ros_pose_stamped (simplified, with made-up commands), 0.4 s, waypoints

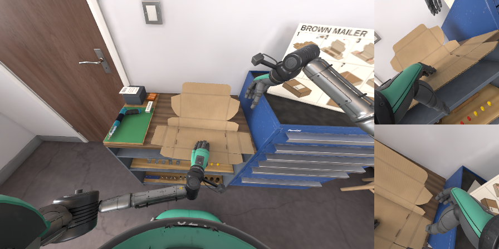R 559 -247 1003, -15 15 -98, 98 -8 -16, 74, tips 15 2 125, 21 92 125, 4 91 125, -12 92 122, -28 93 108. L 411 -69 760, 53 -17 -83, -82 15 -55, 96, tips 15 12 123, 21 -105 124, 4 -107 125, -13 -107 122, -28 -104 102. Base. Head 3 45. Camera 109 5 1349, 65 4 -76, 5 -100 0
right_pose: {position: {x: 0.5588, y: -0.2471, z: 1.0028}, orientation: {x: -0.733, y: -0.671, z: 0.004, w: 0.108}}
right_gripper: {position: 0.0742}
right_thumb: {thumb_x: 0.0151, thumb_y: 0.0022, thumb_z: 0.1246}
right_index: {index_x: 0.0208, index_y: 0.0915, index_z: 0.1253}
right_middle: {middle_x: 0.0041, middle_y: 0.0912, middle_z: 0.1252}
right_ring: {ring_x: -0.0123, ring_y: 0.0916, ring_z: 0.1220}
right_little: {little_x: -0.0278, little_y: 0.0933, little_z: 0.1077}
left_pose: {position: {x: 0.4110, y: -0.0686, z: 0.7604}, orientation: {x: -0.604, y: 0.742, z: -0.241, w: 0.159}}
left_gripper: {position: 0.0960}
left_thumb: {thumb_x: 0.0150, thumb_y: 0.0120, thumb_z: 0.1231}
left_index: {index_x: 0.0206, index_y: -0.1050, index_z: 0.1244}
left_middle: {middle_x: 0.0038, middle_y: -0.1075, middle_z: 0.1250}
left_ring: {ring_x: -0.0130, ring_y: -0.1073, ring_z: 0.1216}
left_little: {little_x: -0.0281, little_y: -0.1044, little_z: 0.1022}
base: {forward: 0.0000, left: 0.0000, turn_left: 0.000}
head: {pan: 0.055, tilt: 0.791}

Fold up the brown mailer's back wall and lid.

right_pose: {position: {x: 0.5838, y: -0.2458, z: 0.9928}, orientation: {x: -0.733, y: -0.671, z: 0.005, w: 0.109}}
right_thumb: {thumb_x: 0.0153, thumb_y: 0.0015, thumb_z: 0.1246}
right_middle: {middle_x: 0.0041, middle_y: 0.0911, middle_z: 0.1252}
right_ring: {ring_x: -0.0123, ring_y: 0.0927, ring_z: 0.1220}
right_little: {little_x: -0.0272, little_y: 0.0939, little_z: 0.1071}
left_pose: {position: {x: 0.4080, y: -0.0659, z: 0.7441}, orientation: {x: -0.613, y: 0.746, z: -0.220, w: 0.140}}
left_gripper: {position: 0.0879}
left_thumb: {thumb_x: 0.0148, thumb_y: 0.0121, thumb_z: 0.1237}
left_index: {index_x: 0.0196, index_y: -0.1040, index_z: 0.1254}
left_middle: {middle_x: 0.0043, middle_y: -0.0765, middle_z: 0.1259}
left_ring: {ring_x: -0.0130, ring_y: -0.1072, ring_z: 0.1217}
